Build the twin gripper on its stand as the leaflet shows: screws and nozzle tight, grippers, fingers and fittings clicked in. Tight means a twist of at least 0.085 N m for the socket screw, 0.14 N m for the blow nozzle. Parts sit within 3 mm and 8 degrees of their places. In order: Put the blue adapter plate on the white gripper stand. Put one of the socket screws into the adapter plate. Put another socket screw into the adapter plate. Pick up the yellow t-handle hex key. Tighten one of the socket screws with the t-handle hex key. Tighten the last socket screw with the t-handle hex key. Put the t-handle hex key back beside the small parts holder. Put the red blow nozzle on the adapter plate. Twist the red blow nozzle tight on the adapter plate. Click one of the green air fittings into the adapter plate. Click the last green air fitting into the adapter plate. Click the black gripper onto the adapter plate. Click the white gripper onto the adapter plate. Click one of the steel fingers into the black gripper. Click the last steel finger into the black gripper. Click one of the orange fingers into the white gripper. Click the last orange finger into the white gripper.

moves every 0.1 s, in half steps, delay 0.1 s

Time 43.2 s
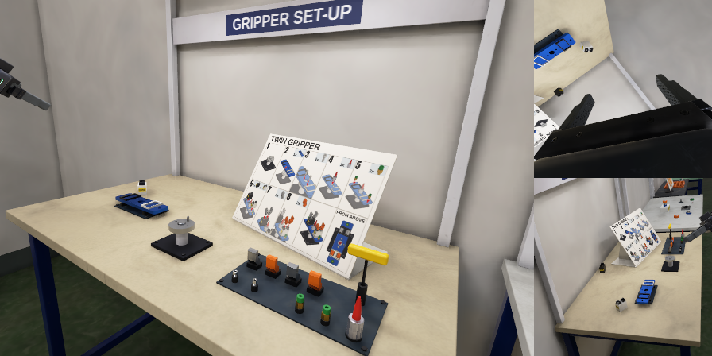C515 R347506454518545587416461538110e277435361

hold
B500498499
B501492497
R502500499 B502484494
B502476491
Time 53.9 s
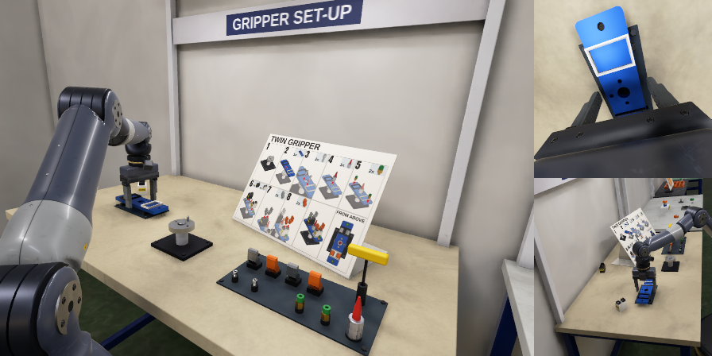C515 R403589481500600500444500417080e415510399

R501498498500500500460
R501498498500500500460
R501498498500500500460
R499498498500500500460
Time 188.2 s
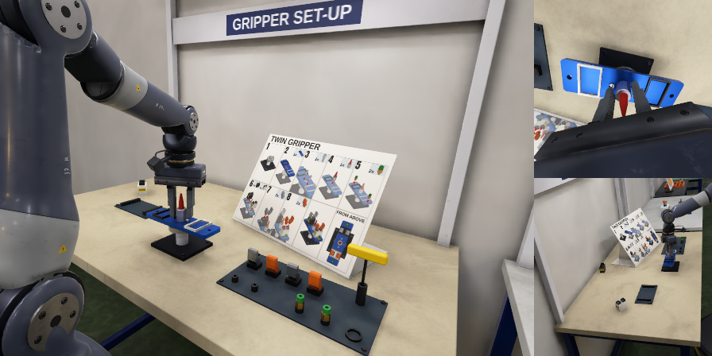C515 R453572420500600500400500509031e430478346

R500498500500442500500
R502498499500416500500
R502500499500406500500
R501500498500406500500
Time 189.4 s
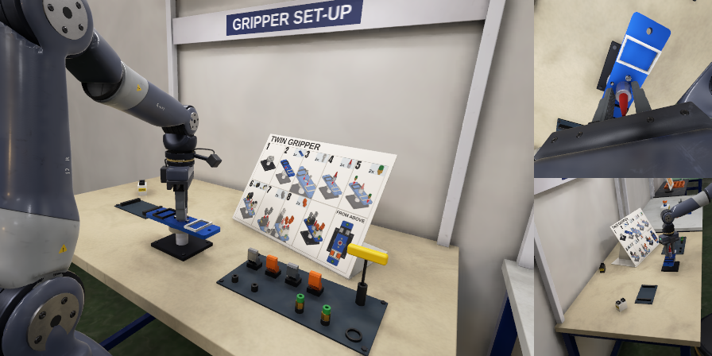C515 R453572421500600500527500404031e430478347

R500498500500464500500
hold
hold
R501500498500502500469
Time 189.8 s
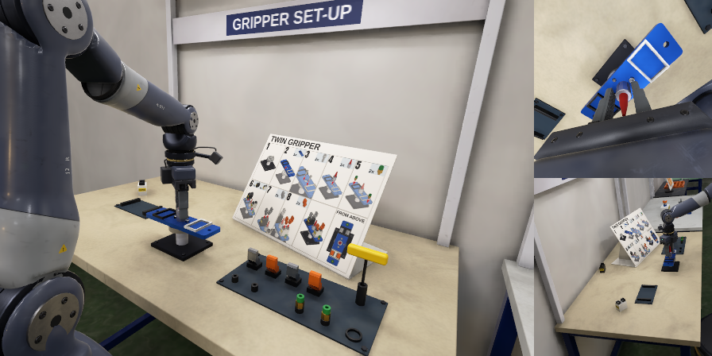C515 R453572421500600500542499409031e430478347

hold
hold
hold
hold
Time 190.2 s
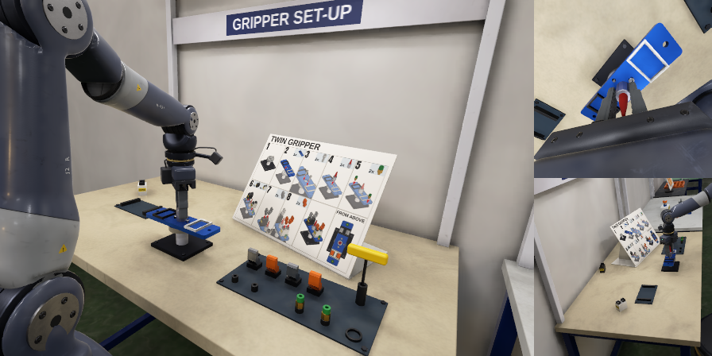C515 R453572421500600500542499409023e430478347

hold
R500500500500524500500
R499500498500566500500
R499500498500596500500
R499500498500606500500
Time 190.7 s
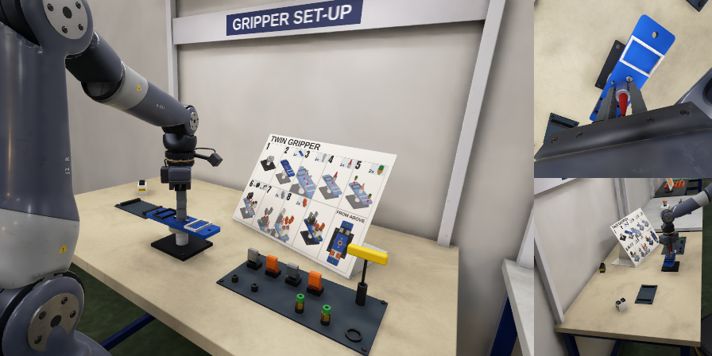C515 R453572421500600500501500400023e430478347

R500500500500606500500
R500500500500608500500
R500500500500610500500
R500500500500610500500
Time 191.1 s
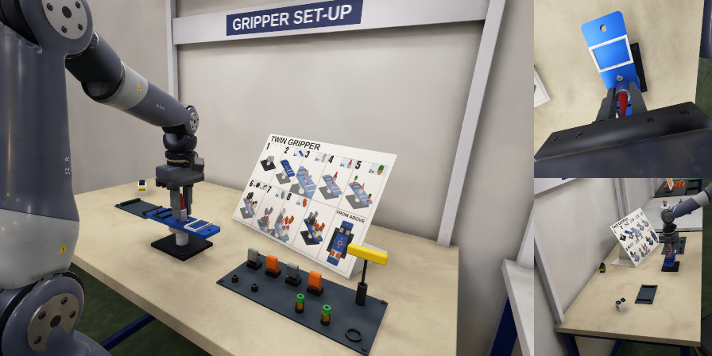C515 R453572420500600500436500423023e430478347

R500500500500582500500
R500500500500542500500
hold
R502500499
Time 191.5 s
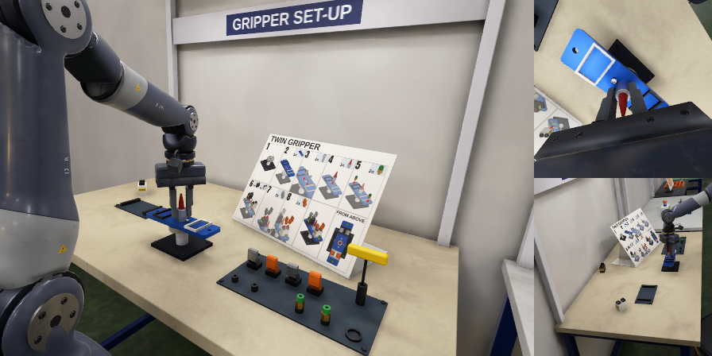C515 R452572421500600500408500460023e430478346

R502500499500504500500
hold
hold
R502500499500502500500
R502500499500500500511
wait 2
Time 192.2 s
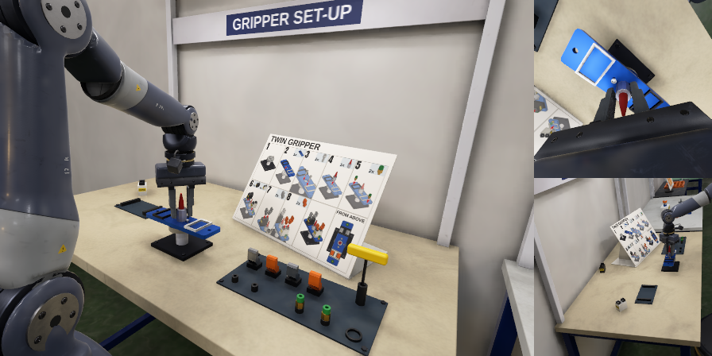C515 R453572421500600500408500460032e430478346

hold
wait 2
R499476498
R502454493499498498500
R516456477498490494500
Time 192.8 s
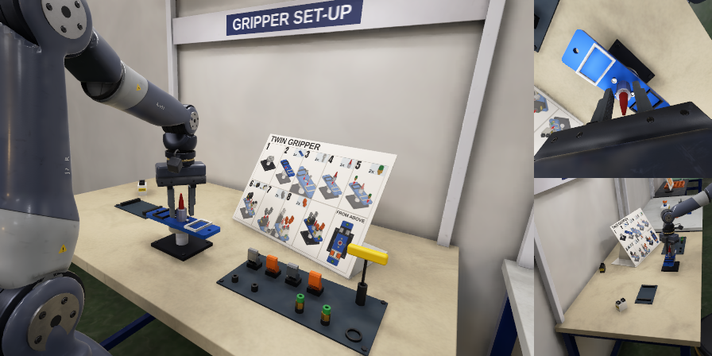C515 R453570421500600500408500460034e430478346

R531474456498482492500
R548494430498474486500
R560510412497466482494
R566518404494464481500
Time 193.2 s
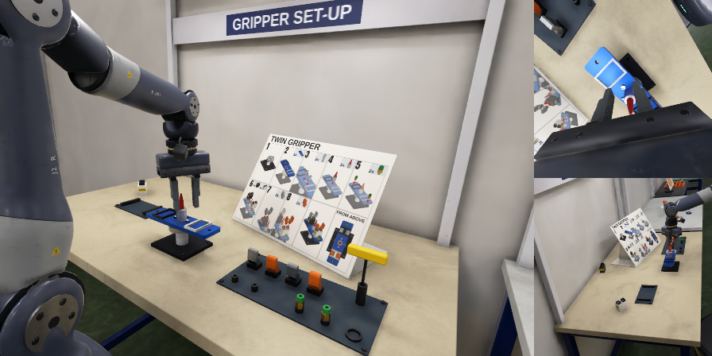C515 R459564412507600499414505449034e428476337

R570520404492464481500
R574520410491464482500
R580522412490464480500
R587522418488464481500
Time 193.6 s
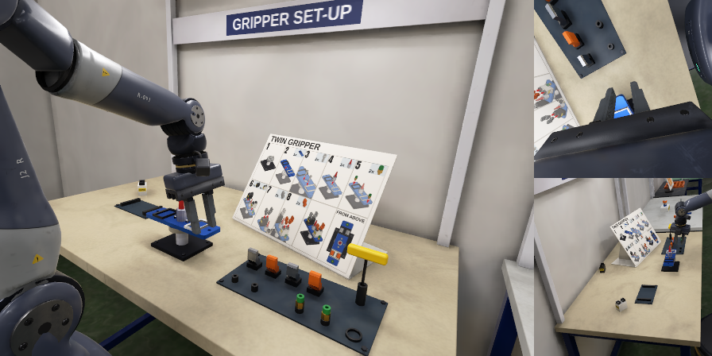C515 R474568391520598499432513428028e423476326

R592520423488464481500
R596520428486466479500
R598520430486466479500
R600520435484466480500
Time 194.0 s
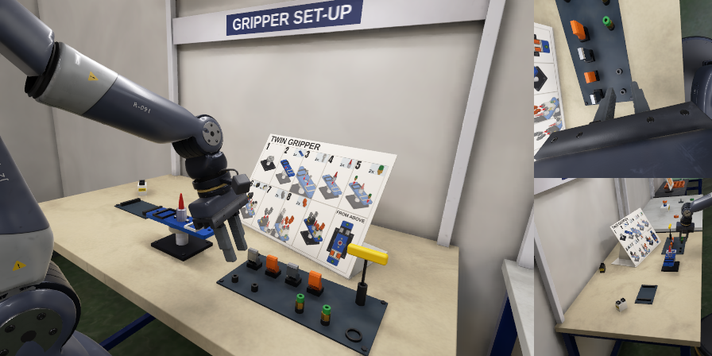C515 R496574373536593497459513410028e421476326

R605518438482468480500
R600516444482470480500
R597516447482470482500
R577512459485478486500
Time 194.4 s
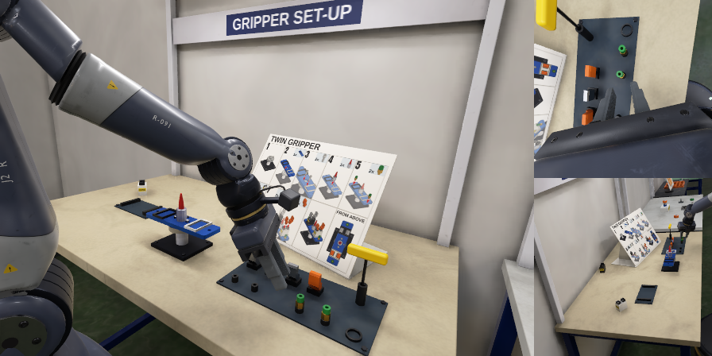C515 R515577361548588496480507402028e427476330

R556508471489486491500
R531504485
R509502495499498496500
hold
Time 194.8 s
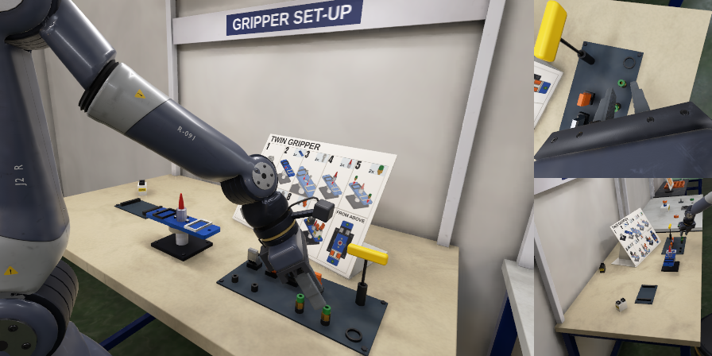C515 R527579355553584496492500400028e434477333

hold
hold
hold
hold
R513512502501500502500
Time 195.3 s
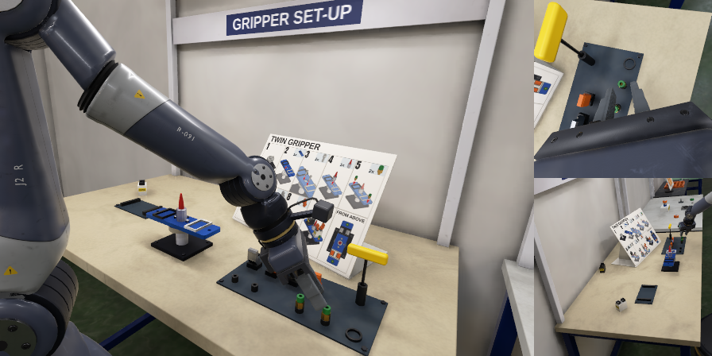C515 R527579355555584496493500400028e434477333

R524526503
R523530501
R515524500
R508514498
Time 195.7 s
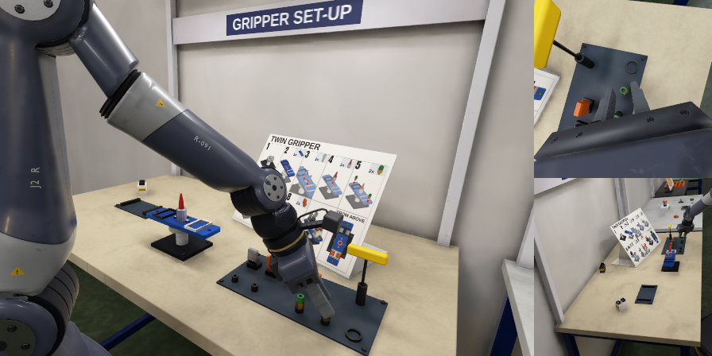C515 R531584355554584496493500400028e440478335

R502506499
hold
R500500500500500500472
hold
